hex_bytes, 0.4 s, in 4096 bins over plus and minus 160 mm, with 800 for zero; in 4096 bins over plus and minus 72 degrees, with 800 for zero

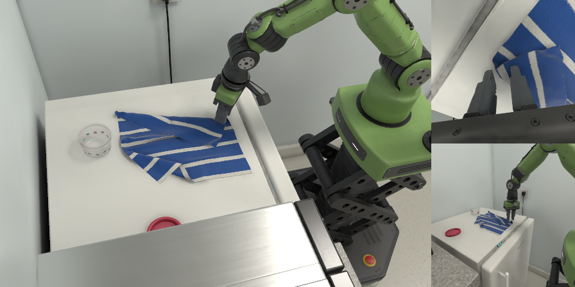R 75 846 787, -12 99 6, -42 0 -91, 24. Camera 882, 5 78 63, 100 -7 0

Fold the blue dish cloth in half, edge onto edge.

7F291D73E7A87D3616BF4
